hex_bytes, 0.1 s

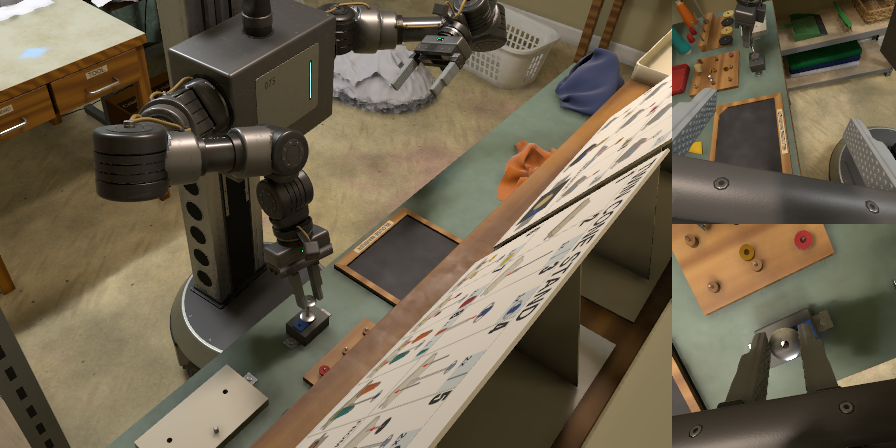R -15 879 751, 21 93 -29, -79 -1 -61, 25. L 190 672 1146, -58 48 -66, -55 36 75, 110. Base. Camera 980, 3 68 73, 100 -4 0

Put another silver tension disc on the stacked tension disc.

8047FF80D800800800CDF800800800800800800000800800800
